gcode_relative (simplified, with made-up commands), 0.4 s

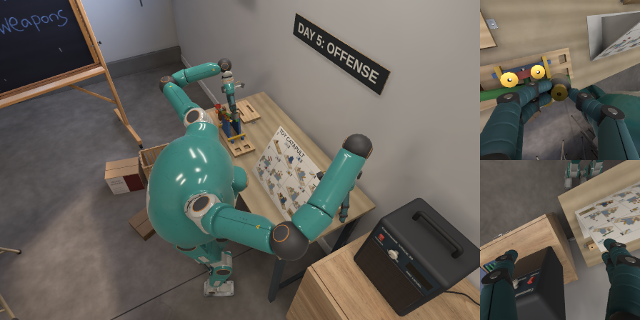R 453 -239 429, 0 0 -100, 0 100 0, 126, tips 0 -75 146, 12 74 147, -12 74 147. L 178 498 225, 15 -37 -92, 8 -92 38, 25, tips 0 21 145, 12 -20 147, -12 -20 147. Base. Camera 105 -731 1204, 6 66 -75, 100 -9 -1

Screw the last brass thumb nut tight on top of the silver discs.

T2 G91 G1 X1.7 Y0.4 Z0.4 A0.6 B20.2 C44.7 S25.6
T2 M100 (thumb) 0.0 1.6 0.0
